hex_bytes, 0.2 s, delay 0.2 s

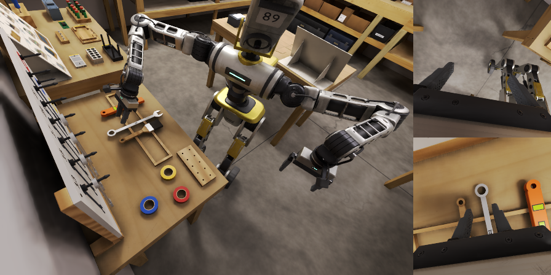R -288 667 577, -34 89 -29, -64 1 77, 40. L 413 549 280, 0 100 0, -82 0 58, 110. Base. Camera 760, 12 79 60, 99 -16 0

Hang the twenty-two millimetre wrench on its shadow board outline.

7FB8007FF800800800A39800800800800800800000800800800
